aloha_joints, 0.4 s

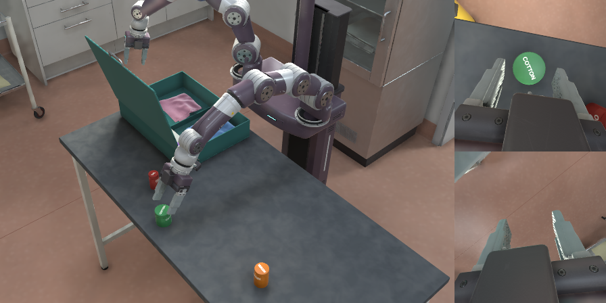R joints 48 15 27 81 7 46 -118, 386 -521 127, 20 -9 -98, 89 -40 22, 60. L joints 0 50 12 53 -1 32 1, 717 189 80, 53 1 -85, 1 -100 0, 69. Torso joints 612. Base. Camera 1283 1208 1317, -47 -58 -66, -78 63 0
[0.000, 0.880, 0.213, 0.931, -0.011, 0.562, 0.017, 0.73, 0.840, 0.261, 0.468, 1.418, 0.124, 0.796, -2.062, 0.64, 0.612, 0.000, 0.000, 0.000]

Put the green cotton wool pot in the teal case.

[0.003, 0.971, 0.195, 0.859, -0.001, 0.555, 0.008, 0.68, 0.840, 0.261, 0.468, 1.418, 0.124, 0.796, -2.062, 0.64, 0.612, 0.000, 0.000, 0.000]
